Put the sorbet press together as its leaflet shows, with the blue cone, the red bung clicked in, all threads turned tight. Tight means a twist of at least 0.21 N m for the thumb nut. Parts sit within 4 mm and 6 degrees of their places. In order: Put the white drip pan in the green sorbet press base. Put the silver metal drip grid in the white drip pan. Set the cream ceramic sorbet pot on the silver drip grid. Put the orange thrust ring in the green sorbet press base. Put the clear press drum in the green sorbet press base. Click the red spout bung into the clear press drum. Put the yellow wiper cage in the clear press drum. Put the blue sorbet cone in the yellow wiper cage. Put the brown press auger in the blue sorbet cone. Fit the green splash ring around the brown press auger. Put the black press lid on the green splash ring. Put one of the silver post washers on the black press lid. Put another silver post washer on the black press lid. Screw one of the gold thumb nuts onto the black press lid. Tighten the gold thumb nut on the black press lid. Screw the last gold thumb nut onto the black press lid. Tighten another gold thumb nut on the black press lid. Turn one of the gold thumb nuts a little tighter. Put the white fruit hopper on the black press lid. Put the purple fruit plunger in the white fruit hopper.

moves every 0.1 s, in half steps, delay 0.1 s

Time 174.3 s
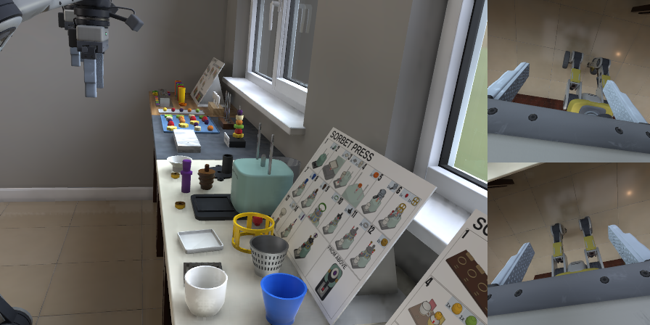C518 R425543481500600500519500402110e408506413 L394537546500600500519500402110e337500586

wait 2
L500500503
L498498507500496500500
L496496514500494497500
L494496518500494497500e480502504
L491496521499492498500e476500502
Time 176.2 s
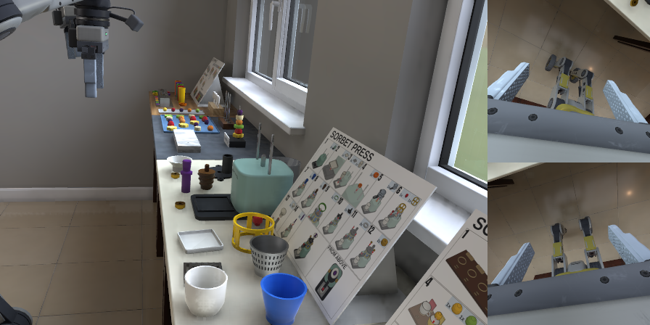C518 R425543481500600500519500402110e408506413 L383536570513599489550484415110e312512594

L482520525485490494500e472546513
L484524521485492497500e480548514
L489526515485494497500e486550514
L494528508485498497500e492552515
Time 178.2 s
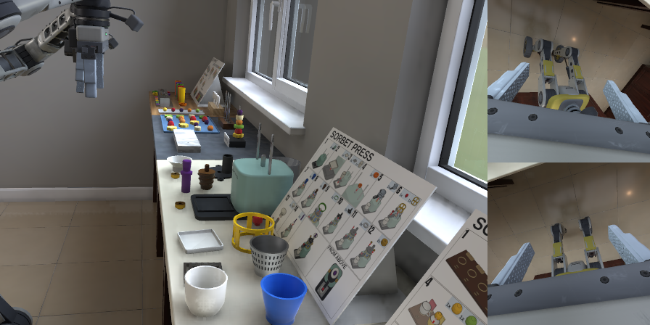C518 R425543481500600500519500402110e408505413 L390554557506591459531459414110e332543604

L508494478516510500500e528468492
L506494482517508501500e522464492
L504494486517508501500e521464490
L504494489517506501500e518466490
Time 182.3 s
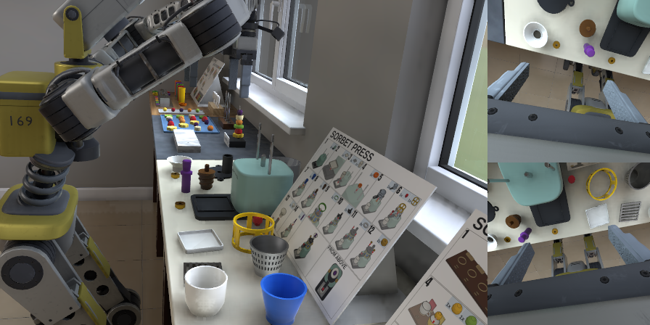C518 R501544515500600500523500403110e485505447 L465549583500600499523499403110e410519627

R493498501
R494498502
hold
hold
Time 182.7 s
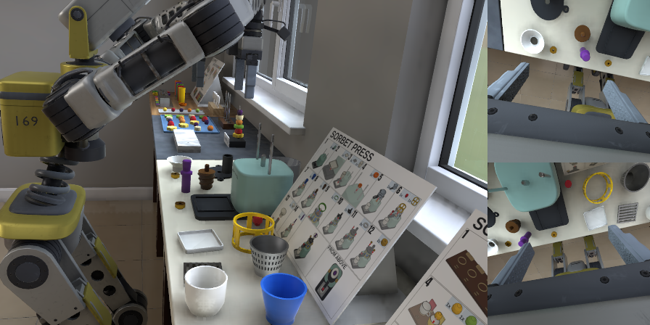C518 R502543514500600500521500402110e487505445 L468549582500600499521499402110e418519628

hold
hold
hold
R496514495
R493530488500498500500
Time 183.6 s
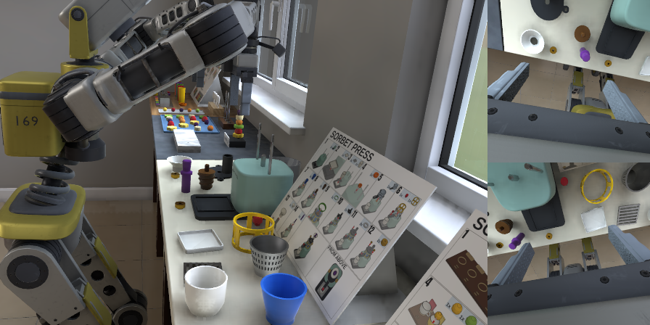C518 R499555509500600500523500403110e489510438 L468549582500600499521499402110e418519628

R476592462500494500500e504532458
R476590462498496501500e506536461
R476590462498494501500e506538464
R475590464500494500500e504540465
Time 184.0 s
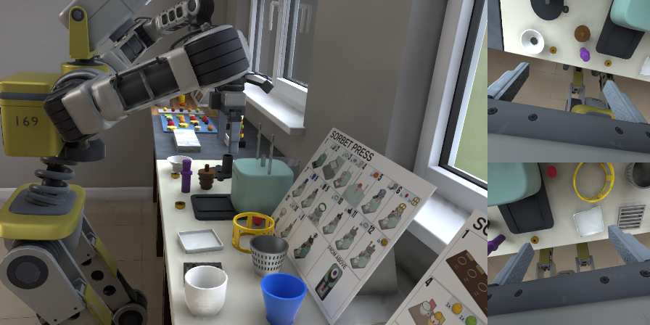C518 R494575501500600500527500404110e490518429 L468549582500600499521499402110e418519628

R475590464501496502500e503544466
R476590462500496500500e501542470
R476590462500494500500e500540472
R476588462500494500500
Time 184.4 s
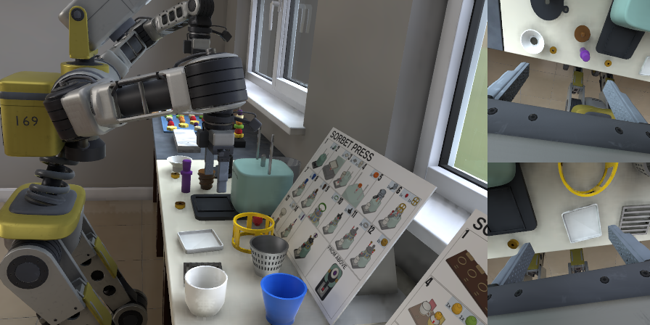C518 R489596493500600500531500405110e491527422 L468549582500600499521499402110e418519628

R478586464500494500500
R479582468
R486562478500498500500
R495540491
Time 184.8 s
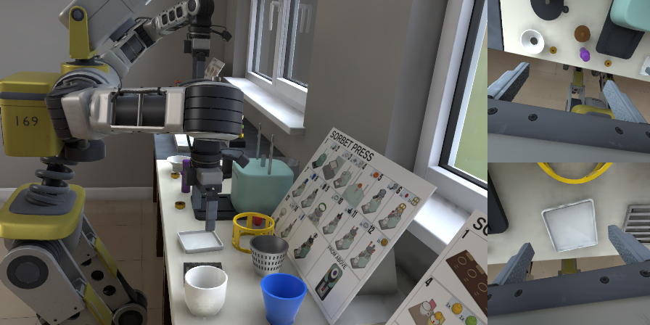C518 R483615485500600500535500406110e491537417 L468549582500600499521499402110e418519628

R499518498
R500504500
hold
hold
R501512502
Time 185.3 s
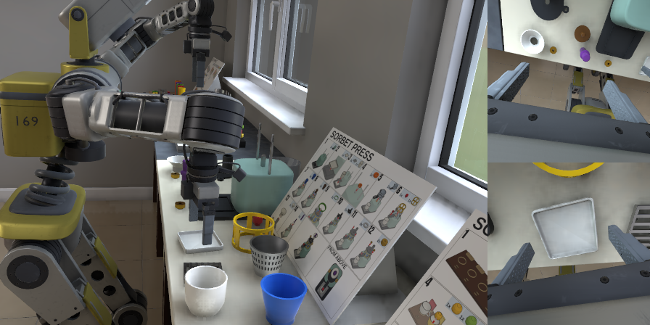C518 R483620484500600500535500406110e491541416 L468549582500600499521499402110e418519628

R503524503
R503530503
R501526502
R500516500
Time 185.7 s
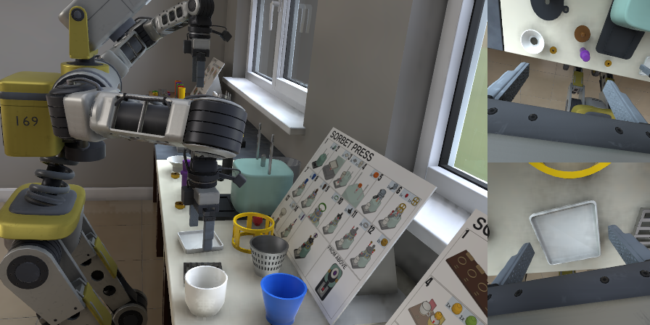C518 R483625484500600500535500406110e492543418 L468549582500600499521499402110e418519628

hold
hold
R500500500500500500474
hold
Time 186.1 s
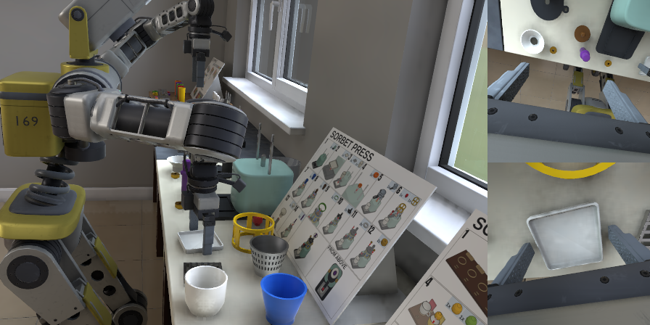C518 R483627484500600500535500406110e492544418 L468549582500600499521499402110e418519628

hold
hold
R500500500500500500493
R500500500500500500504
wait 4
R500484500e500482506
R499470508e502476512
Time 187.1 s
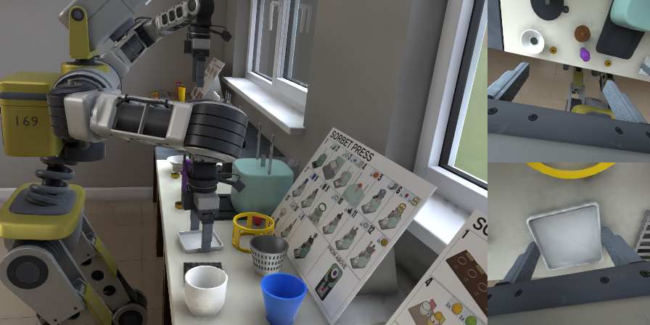C518 R483626484500600500535500406089e492544418 L468549582500600499521499402110e418519628

R498472541500502500500
R496480574498506501500
R495486593500508500500
R493488600502508499500
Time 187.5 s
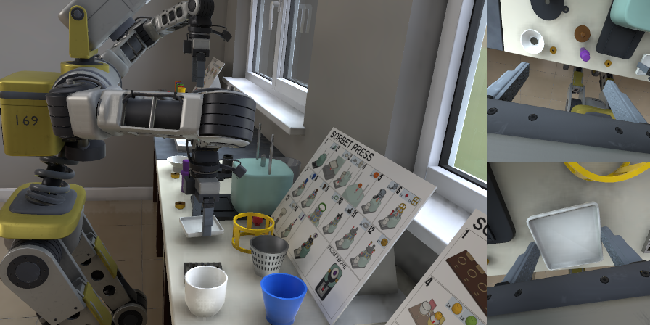C518 R483621495500600499532500405089e496541427 L468549582500600499521499402110e418519628

R491490601502508499500
R493492600500508500500
R494492602501508502500e501500601
R497490599503508500500e495502593
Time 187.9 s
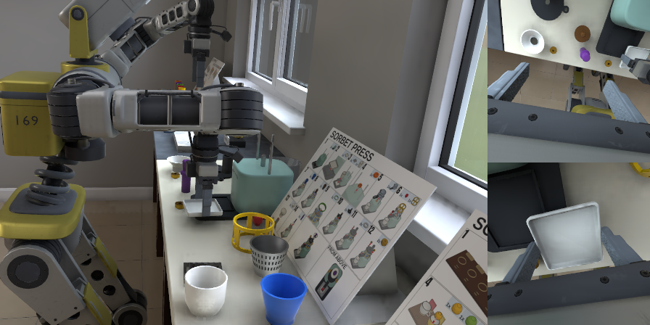C518 R481619518500600499526499404089e500542450 L468549582500600499521499402110e418519628

R517492585502508499500e492506572
R534496565
R534506537
R522516513
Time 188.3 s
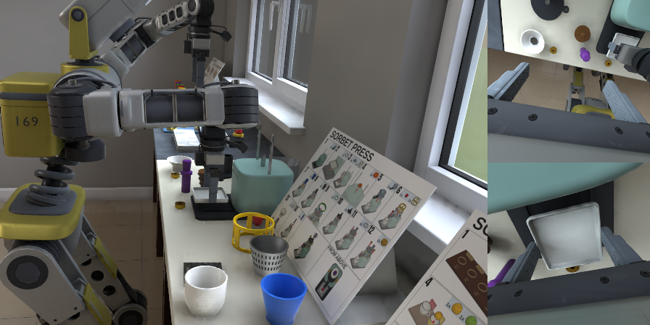C518 R485618535500600499522500402089e499543466 L468549582500600499521499402110e418519628

R510512502
R504504499
hold
hold
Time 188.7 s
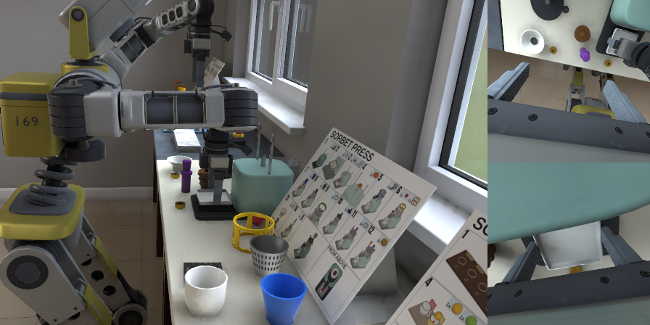C518 R488620536500600500522500402089e499544467 L468549582500600499521499402110e418519628

hold
R497510500500502500500
R497518500
R498520501
R500516500
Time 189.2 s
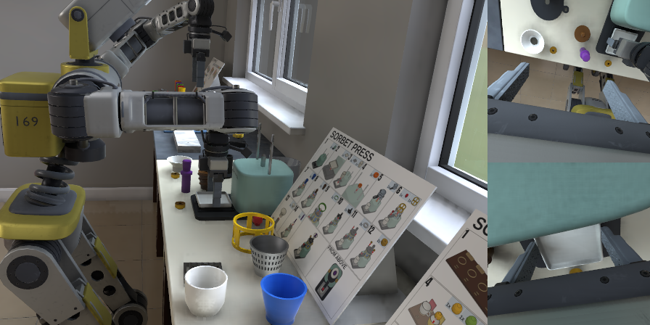C518 R487621536500600500521500402089e499546468 L468549582500600499521499402110e418519628

R500510500
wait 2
R502502499
R502498499
R503502500
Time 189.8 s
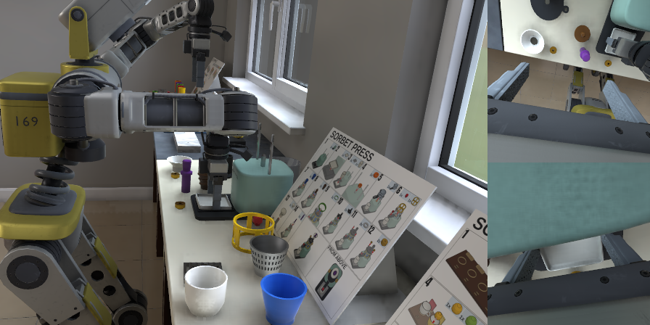C518 R487623536500600500521500402089e499547468 L468549582500600499521499402110e418519628

R501506502
hold
hold
hold
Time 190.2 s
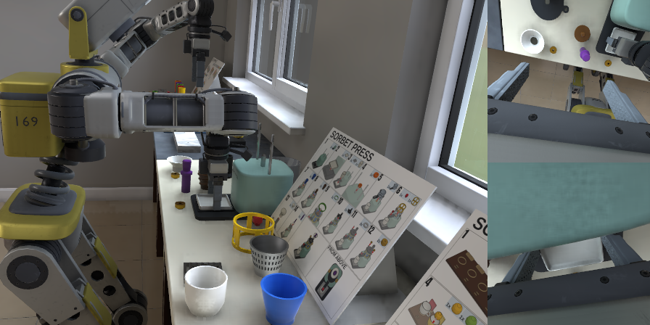C518 R488623536501600500521500402089e499547468 L468549582501600499521499402110e418519628

R500504500500500503513
hold
hold
R499500498500500500500
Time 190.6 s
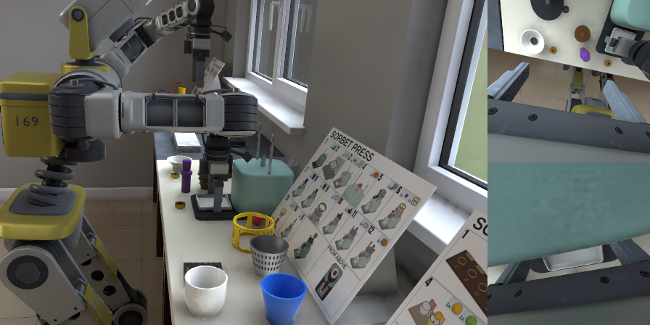C518 R488624536500600500521500402102e499547468 L468549582500600499521499402110e418519628

hold
R500500500
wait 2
R500486500
R500472494500500500497
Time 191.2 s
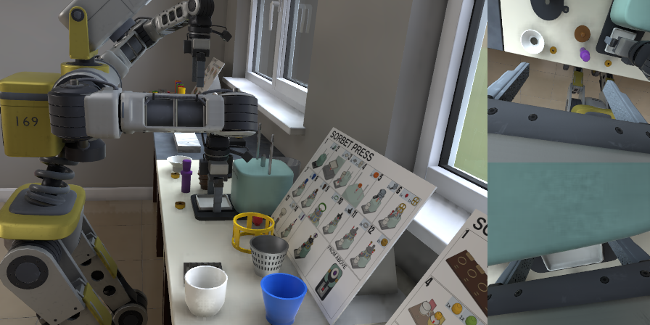C518 R488624536500600500521500402102e499547468 L468549582500600499521499402110e418519628

R500464466500502500497
R500464435
R502470415500502500500
R501476405
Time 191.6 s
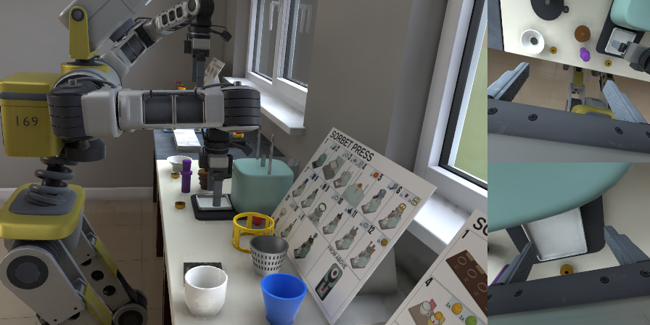C518 R487617528500600500520500402099e500542460 L468549582500600499521499402110e418519628

R501482402498502501500
R501484402498504501500e486478402
R500488401
R500492401498502501500
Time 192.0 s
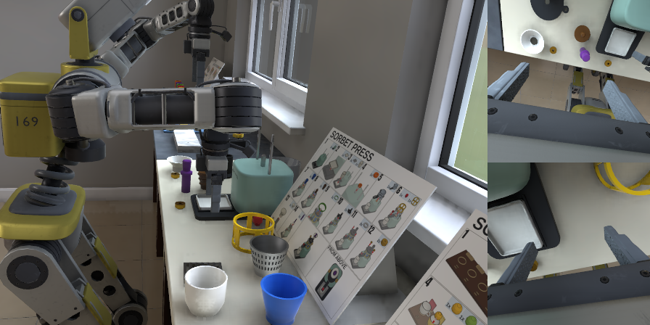C518 R488612507500600501518501402099e498538438 L468549582500600499521499402110e418519628

R502498399498502501500
R502504399499502498500
R500508401499504498500
R501512402e434510406
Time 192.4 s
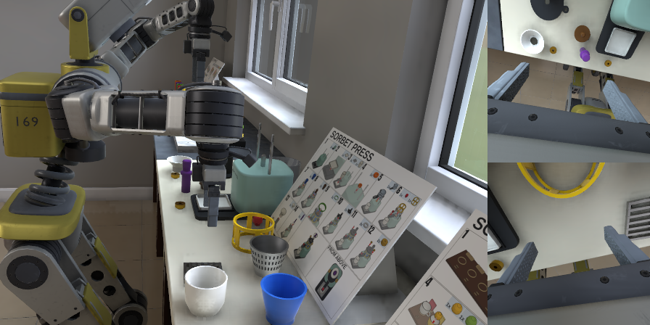C518 R488612484500600501517500401099e490538414 L468549582500600499521499402110e418519628

R501518402498502501500e427514413
R500520403498502501500e419522419
R501520405498502501500e414526429
R502520415e417524439
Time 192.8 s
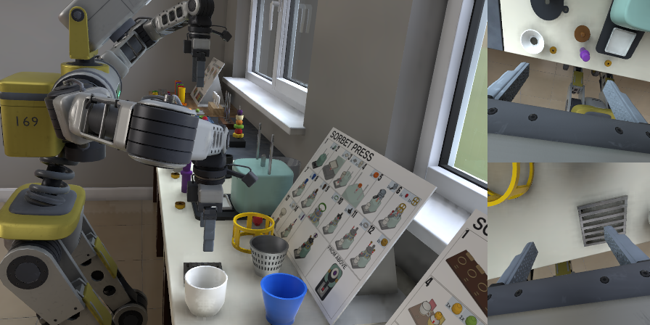C518 R488615463500600501515501401099e473542394 L468549582500600499521499402110e418519628

R501522445499502498500
R501524476499502498500
R500516494
hold
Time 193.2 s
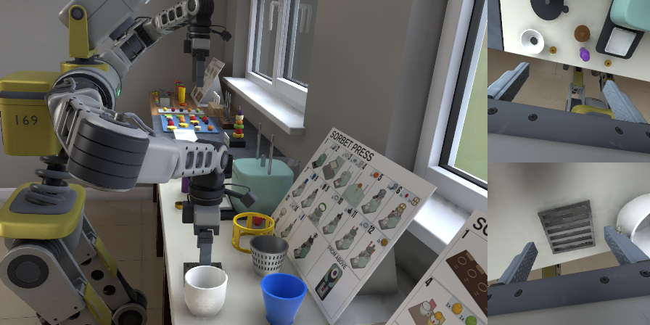C518 R488620450500600500513500401099e460546386 L468549582501600499521499402110e417519628

R500500500
hold
hold
R501512502
R504524502
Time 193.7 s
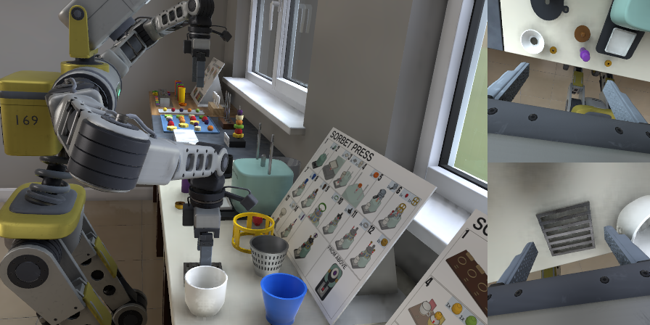C518 R488621450500600500513500401099e460546386 L468549582500600499521499402110e417519628

R503530500
R500526500
R500516500
hold
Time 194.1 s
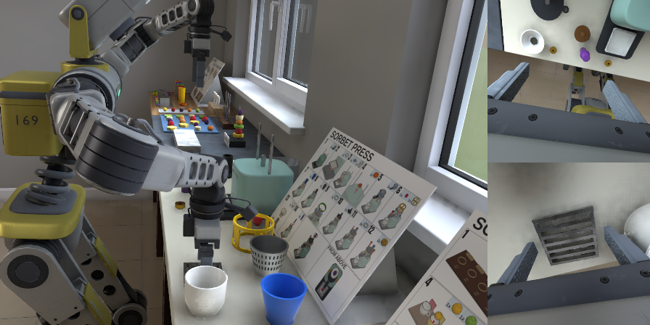C518 R488627450500600500513500401099e463547387 L468549582500600499521499402110e417519628

hold
R498500501500500500475
hold
hold
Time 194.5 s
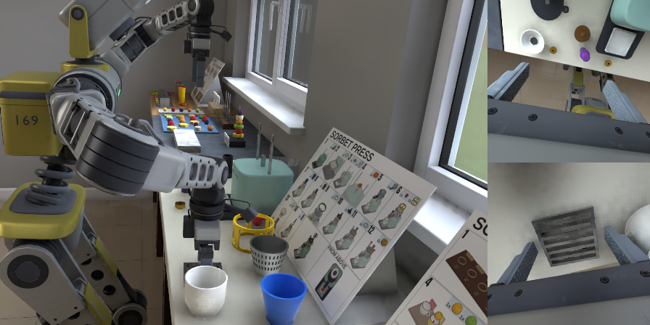C518 R488627450500600500513500401084e463547387 L468549582500600499521499402110e417519628

hold
hold
R500498500500500500492
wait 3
R501486502
R501472507
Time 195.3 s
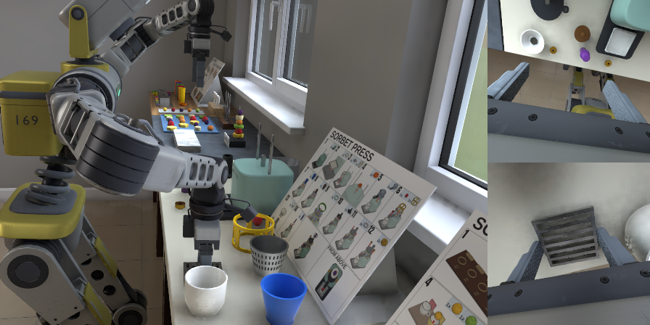C518 R488627450500600500513500401080e463547387 L468549582500600499521499402110e417519628

R500462534
R500460565500498500500e559476539
R498462585e579468559
R499464592500498500500
